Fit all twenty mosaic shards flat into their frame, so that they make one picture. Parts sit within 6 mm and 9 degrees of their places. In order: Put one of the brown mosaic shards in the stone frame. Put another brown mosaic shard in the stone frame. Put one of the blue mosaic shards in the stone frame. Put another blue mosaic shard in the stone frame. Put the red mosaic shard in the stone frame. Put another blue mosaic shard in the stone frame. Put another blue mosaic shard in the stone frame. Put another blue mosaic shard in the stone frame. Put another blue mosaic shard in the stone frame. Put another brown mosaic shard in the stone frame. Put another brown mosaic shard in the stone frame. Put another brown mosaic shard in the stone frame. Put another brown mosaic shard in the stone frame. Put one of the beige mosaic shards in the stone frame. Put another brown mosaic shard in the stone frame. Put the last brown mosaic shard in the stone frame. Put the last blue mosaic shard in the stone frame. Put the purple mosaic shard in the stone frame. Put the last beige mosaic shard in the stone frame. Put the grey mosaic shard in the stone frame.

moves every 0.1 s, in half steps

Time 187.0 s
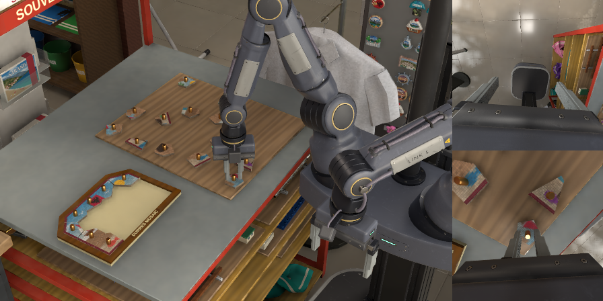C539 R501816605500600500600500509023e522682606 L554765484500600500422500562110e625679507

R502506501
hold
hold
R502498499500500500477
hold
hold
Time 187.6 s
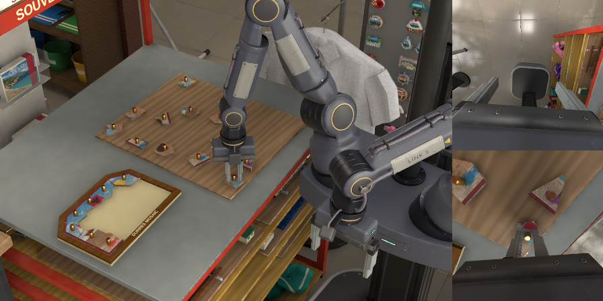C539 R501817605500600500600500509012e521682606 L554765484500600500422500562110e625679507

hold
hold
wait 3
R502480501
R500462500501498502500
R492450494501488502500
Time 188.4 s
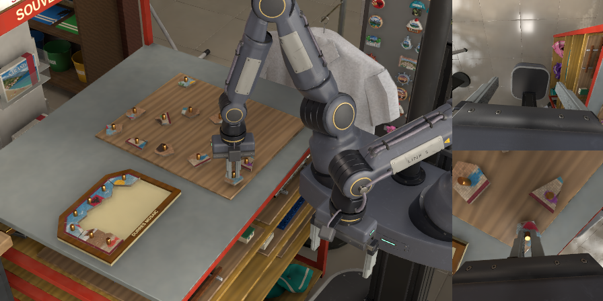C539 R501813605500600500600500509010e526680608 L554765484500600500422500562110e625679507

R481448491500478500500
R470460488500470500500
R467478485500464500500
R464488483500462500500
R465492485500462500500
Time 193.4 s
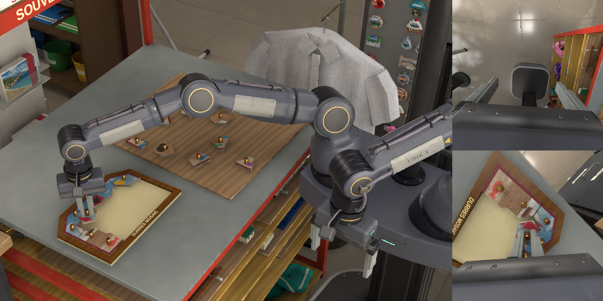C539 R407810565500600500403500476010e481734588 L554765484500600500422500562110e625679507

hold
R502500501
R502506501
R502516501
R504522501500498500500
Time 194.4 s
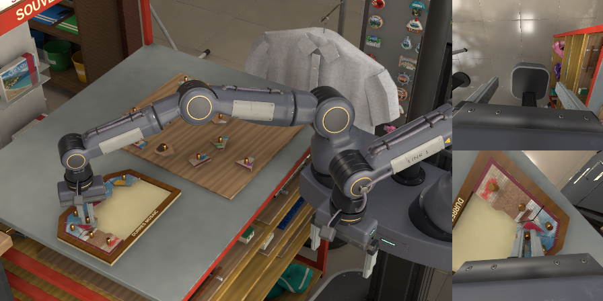C539 R407817564500600500403500476010e479739588 L554765484500600500422500562110e625679507

hold
R502498501
hold
hold
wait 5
R504496501
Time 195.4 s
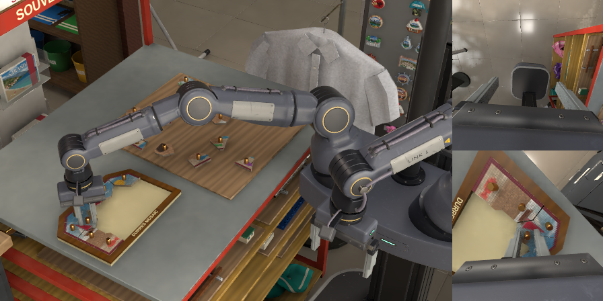C539 R407817565500600500403500476023e479739588 L554765484500600500422500562110e625679507

hold
R504496499
hold
hold
R504482501
R507464504500502500500
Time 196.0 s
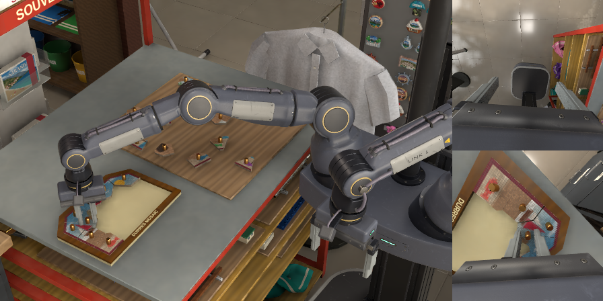C539 R407816564500600500403501476023e480738588 L554765484500600500422500562110e625679507

R521448517500508500500
R539446535500514500500
R559460554499522502500
R574480564500528500500
R580492569499530498500e542422555
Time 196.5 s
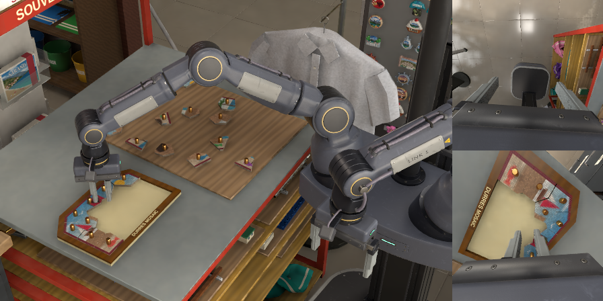C539 R419805575499600500400500492023e487715598 L554765484500600500422500562110e625679507

R580498569499530498500e544434552
R580498569500530500500
R580498569500530500500
R580498569499528498500
R580498569499528498500
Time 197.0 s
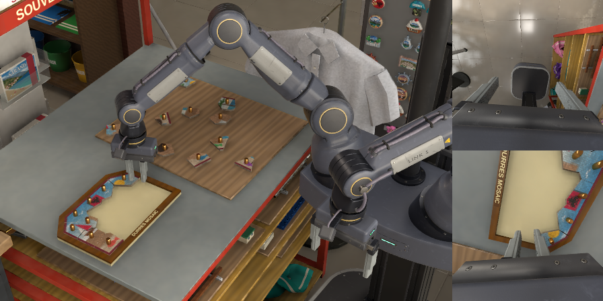C539 R439805594500600500402500520023e500698610 L554765484500600500422500562110e625679507

R580498571502530499500
R578498569502530499500
R578500569499530498500
R578500569499528498500
R578504569500530500500
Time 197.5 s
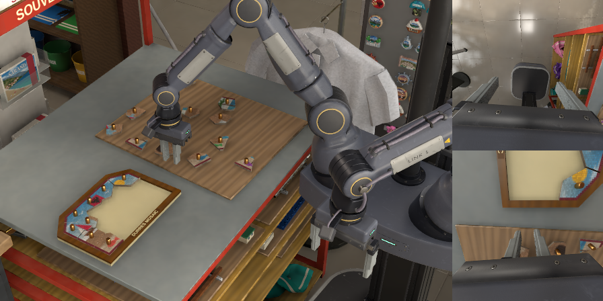C539 R461805614500600500412500547023e514688617 L554765484500600500422500562110e625679507

R572508565500528500500
R564514557500524500500
R550516544500518500500
R533512528500512500500
R518506514502506499500
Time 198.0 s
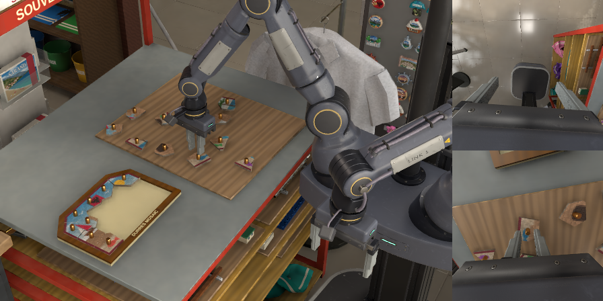C539 R475809627500600500423500564023e519685620 L554765484500600500422500562110e624679507

R510502506
hold
R502498501
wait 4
R500500500
hold
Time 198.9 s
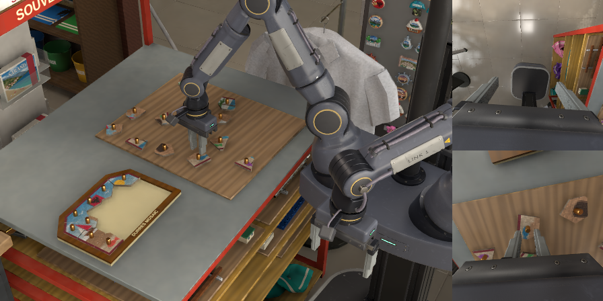C539 R476810628500600501423500564023e519686620 L554765484500600500422500562110e625679507

hold
hold
R502508501
R502518501
R502524501
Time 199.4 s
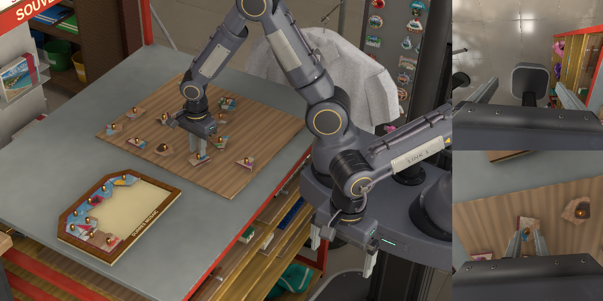C539 R476813628500600501423500564023e517687620 L554765484500600500422500562110e625679507

R504524499
R504518499
R502512501
R502506501
hold
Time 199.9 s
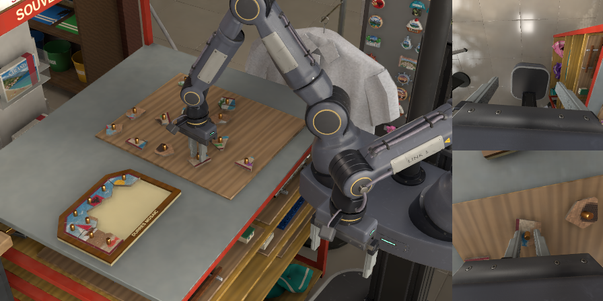C539 R476817628500600501423500564023e514689621 L554765484500600500422500562110e625679507

hold
R502498499500500500477
hold
hold
R502498501
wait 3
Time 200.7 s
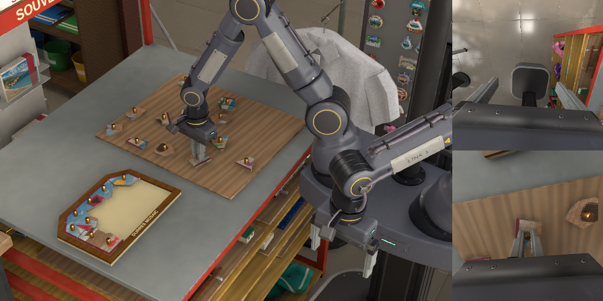C539 R476817628500600501423500564010e514689621 L554765484500600500422500562110e625679507

hold
R502482499
R501462498
R491444482498498501500
R479438462498494501500
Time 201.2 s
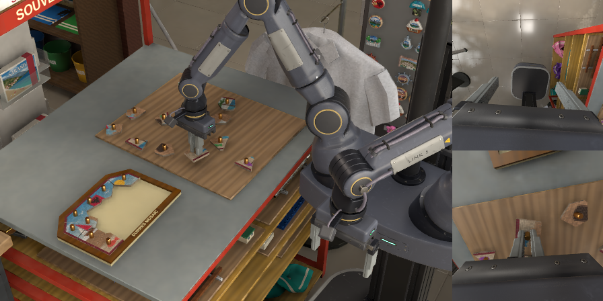C539 R474808625500600500423500563010e519686620 L554765484500600500422500562110e625679507

R462454440500492500500
R452476424500490500500
R444490414500488500500
R444496412500488500500
R447500415500488500500
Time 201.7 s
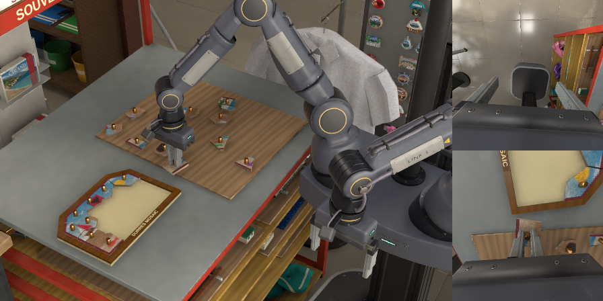C539 R460803603501600501417500555010e514687614 L554765484500600500422500562110e625679507

R446498411499486502500
R446498413499488502500
R444498414500488500500
R444500412500488500500
R446500413501488502500
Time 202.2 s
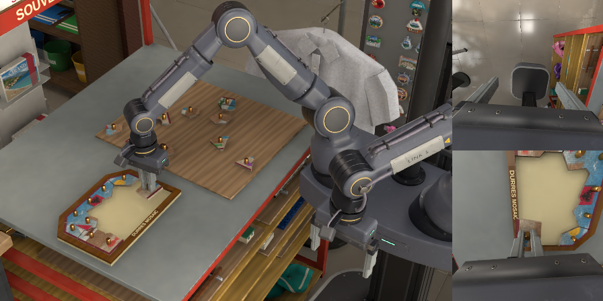C539 R446804582501600500411500546010e502696604 L554765484500600500422500562110e625679507

R446504413499488502500
R448510419498488501500
R456518431500490500500
R465522443501492502500
R478518465
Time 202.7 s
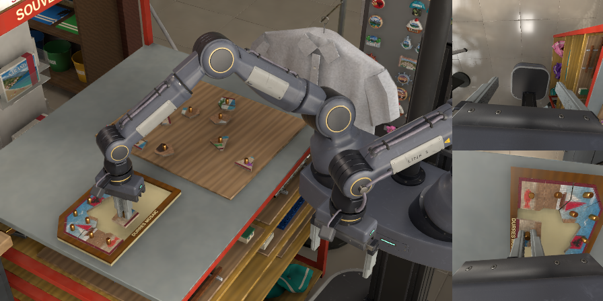C539 R432808560500600501407500536010e492709592 L554765484500600500422500562110e625679507

R491510482498498501500
R498504494498498501500
hold
hold
hold
R504508499
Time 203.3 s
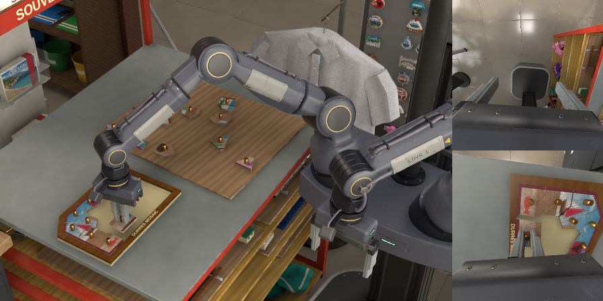C539 R431810558500600500406500535010e491711590 L554765484500600500422500562110e625679507

R504518499
R502524501
R502522501
R504516499
R503508497
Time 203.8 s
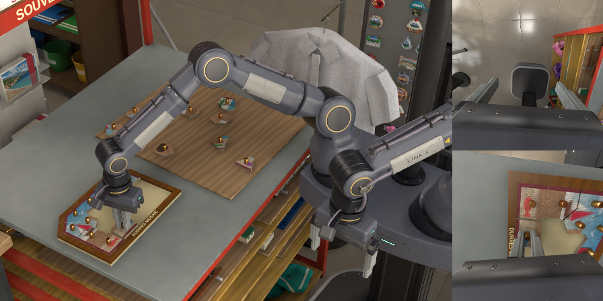C539 R431815558500600500406500535010e489714590 L554765484500600500422500562110e625679507

R503504497
R502502499500500500512
R502500499
hold
hold
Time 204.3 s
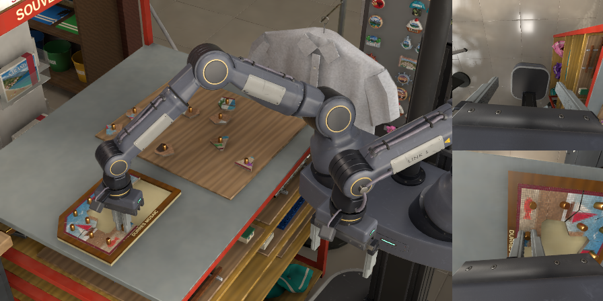C539 R431817558500600500406500535019e489714589 L554765484500600500422500562110e625679507

hold
hold
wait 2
R502482501
R505462505
R517450524500504500500
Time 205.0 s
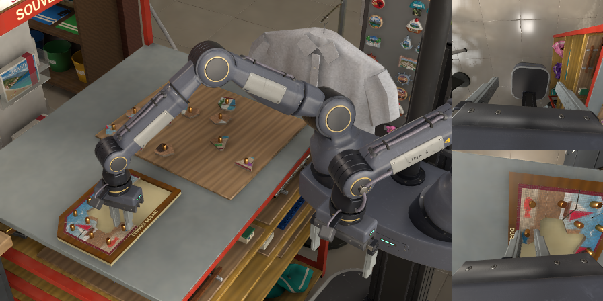C539 R431813558500600500406500535022e490712590 L554765484500600500422500562110e625679507

R529448550500508500500
R540462574500512500500
R548482588500516500500
R549494594500516500500
R550496596500516500500
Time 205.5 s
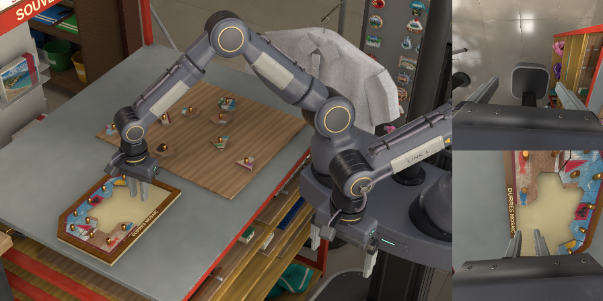C539 R441805578500600500411500546022e499699602 L554765484500600500422500562110e625679507

R549498594500516500500
R551498592502516499500
R549498592502514499500
R550498596500516500500
R549498594500516500500
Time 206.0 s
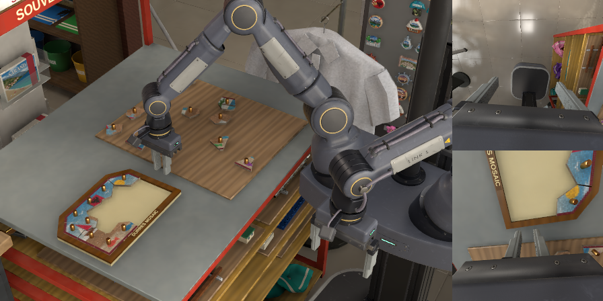C539 R454805604500600500419500559022e509691613 L554765484500600500422500562110e625679507

R552496595500516500500
R551496592500514500500
R549498594500514500500
R549498594500516500500
R552498595502516499500
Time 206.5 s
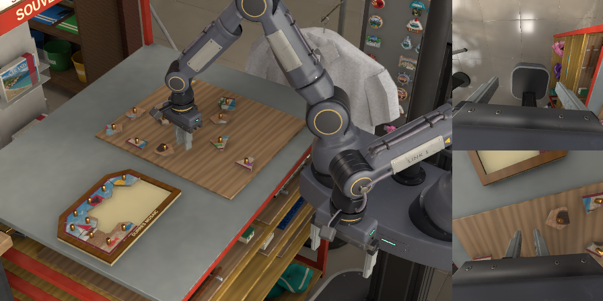C539 R468805630500600500429500570022e518686620 L554765484500600500422500562110e625679507

R551498594502516499500
R549498592500516500500
R549498594500516500500
R550500596500516500500
R552504595500516500500
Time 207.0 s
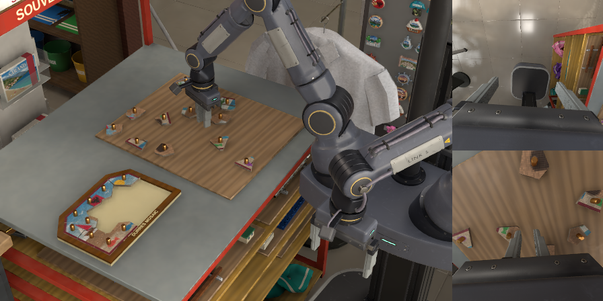C539 R481805656500600500440500580022e521686625 L554765484500600500422500562110e624679507

R551508592500514500500
R543512577502512499500
R535516565502510499500e495518533
R523512543500508500500
R515508523
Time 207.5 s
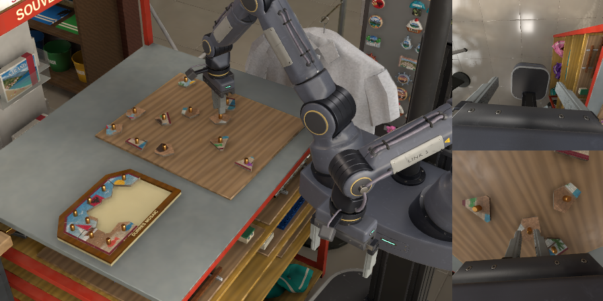C539 R491809675500600500450500586022e520690633 L554765484500600500422500562110e625679507

R507504509
hold
hold
hold
R502508499
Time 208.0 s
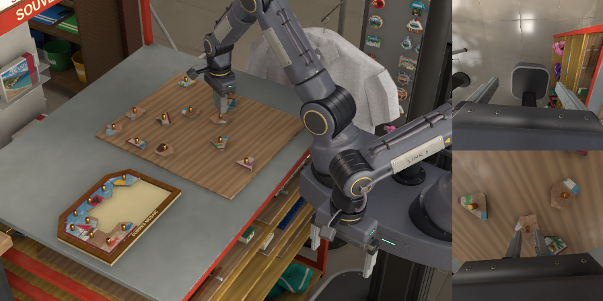C539 R491810676500600500450500586022e519691634 L554765484500600500422500562110e625679507

R502518499
R502524499
R502524499
R504520499
R504514499
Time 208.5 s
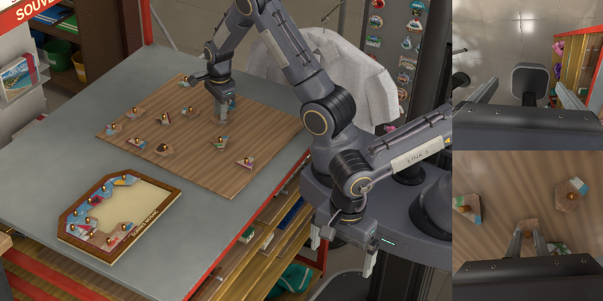C539 R491816676500600500450500586022e517694636 L554765484500600500422500562110e625679507

R502506499
hold
hold
R502498501500500500477
hold
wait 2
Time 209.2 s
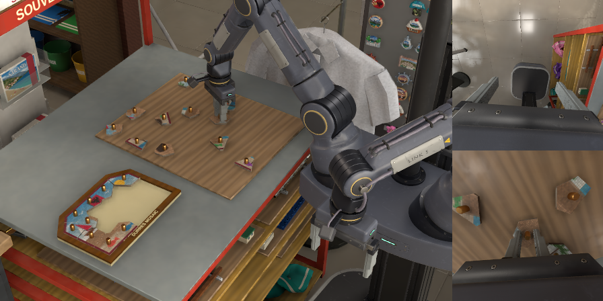C539 R491817676500600500450500586016e516695637 L554765484500600500422500562110e625679507

hold
hold
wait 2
R502480499
R501460496500502500500
R490442478500510500500
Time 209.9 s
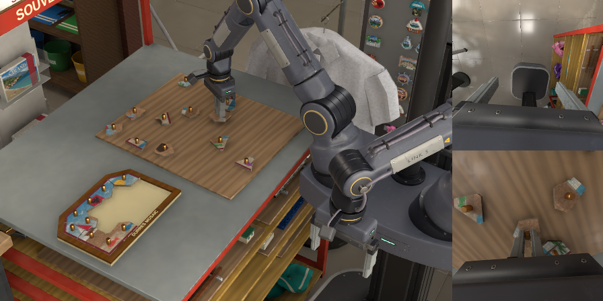C539 R491813676500600500450500587010e518692635 L554765484500600500422500562110e625679507

R475438457501518502500
R459456435500526500500
R447480417500534500500
R443494410500536500500
R446496411498536501500
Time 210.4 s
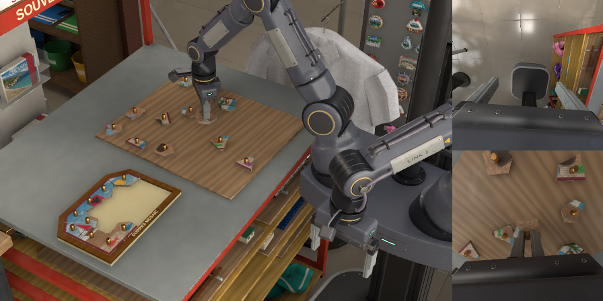C539 R479803657500600501474499597010e521686625 L554765484500600500422500562110e624679507

R445498409498538501500
R444498412500538500500
R443498410501538502500
R445498409499538502500
R445498409498538501500
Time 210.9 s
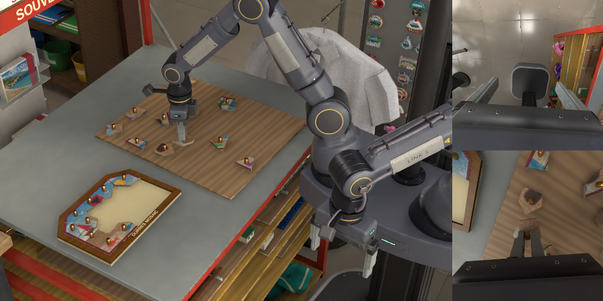C539 R463803633500600501510499600010e515687617 L554765484500600500422500562110e624679507

R445498409498540501500
R443498410500540500500
R443498410500538500500
R443498408499538502500
R445498409499538502500
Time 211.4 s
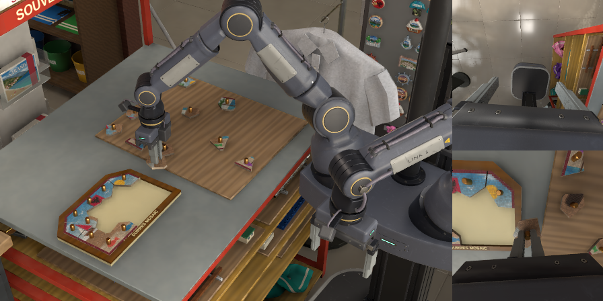C539 R447803607500600500545499589010e506693606 L554765484500600500422500562110e625679507

R445498409498538501500
R444498412500536500500
R443498410501538502500
R445500409501538502500
R446504411498536501500
